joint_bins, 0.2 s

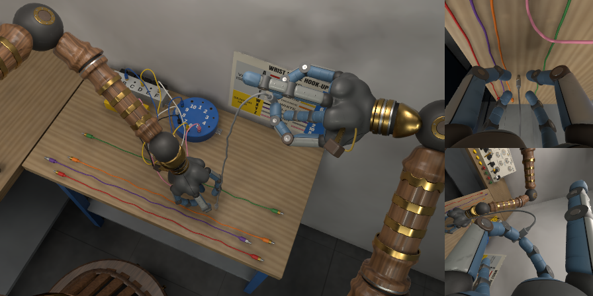R joints 55 69 -47 94 134 -97 16, 612 -239 651, -20 92 -34, 85 34 40, 7, tips 0 -13 161, 127 0 172, 0 14 163, -121 0 176. L joints 18 82 -124 105 60 -36 -20, 551 -128 67, 9 -41 -91, 55 78 -30, 49, tips 0 35 178, 35 0 177, 0 -34 178, -35 0 177. Torso joints 511. Base. Camera 214 -379 1243, 39 23 -89, 59 -81 5

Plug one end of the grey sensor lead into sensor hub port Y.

128 128 128 128 128 128 128 0 128 128 128 128 128 128 128 128 128 128 128 128 116 121 131 113 131 128 125 48 128 124 128 123 128 129 128 133 129 133 128 129 128 128 128 128
